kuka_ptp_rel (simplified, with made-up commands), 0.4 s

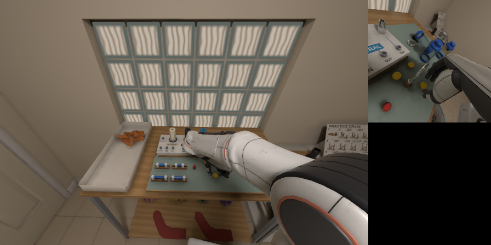R joints -30 2 126 -62 78 99, 467 84 70, -2 0 -100, 34 -94 0, 37, tips 22 37 177, 33 95 178, 9 96 178, -14 57 94, -30 55 85. Torso joints 494. Base. Camera 27 174 697, 80 16 -58, 19 -98 0

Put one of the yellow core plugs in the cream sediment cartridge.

PTP_REL {A1 0.45, A2 2.67, A3 0.98, A4 0.56, A5 -4.05, A6 3.57}
GRIP(31.7)
SET_thumb({thumb_x -0.1, thumb_y 6.5, thumb_z -1.7})
SET_index({index_x 0.0, index_y -2.3, index_z -1.0})
SET_middle({middle_x 0.0, middle_y -2.4, middle_z -1.0})
SET_ring({ring_x -0.1, ring_y 0.4, ring_z -1.7})
SET_little({little_x -0.5, little_y 0.1, little_z -0.7})
